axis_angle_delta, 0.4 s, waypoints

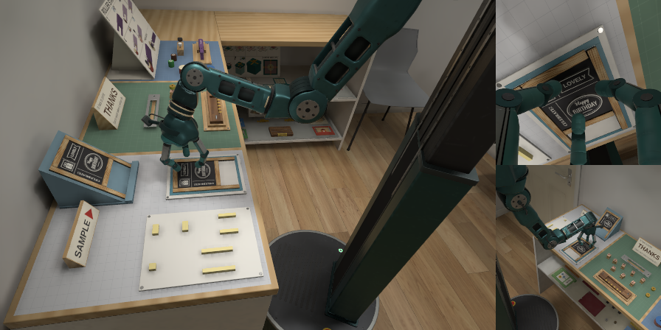R 483 159 897, -5 -10 -99, -46 -88 11, 47, tips 0 -32 153, 28 16 152, -27 16 152. Base. Camera 152 683 1456, 21 -70 -68, -94 -35 7

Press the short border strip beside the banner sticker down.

position: 0.8 0.4 -1.2; rotation: 0.17 -0.29 0.94 1.6; gripper: 4.7; index: 0.0 0.0 0.0; middle: 0.0 0.0 0.0
base: 0.0 0.0 0.0
